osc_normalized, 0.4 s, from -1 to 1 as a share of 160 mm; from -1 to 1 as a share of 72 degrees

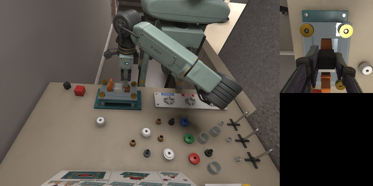R 389 -251 143, 0 -1 -100, 100 0 0, 27. Base. Camera 862 -238 571, -68 8 -73, 2 100 9

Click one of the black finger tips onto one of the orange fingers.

[0.001, 0.000, 0.000, 0.005, 0.003, -0.006, 0.39, 0.000, 0.000, 0.000]
